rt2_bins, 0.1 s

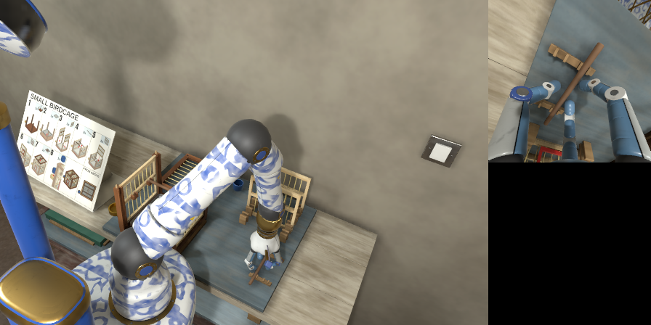R 406 -179 40, 0 -1 -100, 1 100 -1, 34, tips 0 -25 147, 22 13 147, -22 12 147. Base. Camera -366 -392 1107, 71 29 -64, 44 -89 9

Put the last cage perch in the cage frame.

0 128 128 128 128 128 128 194 128 128 128 128 128 128 128 128 128 128 128 128
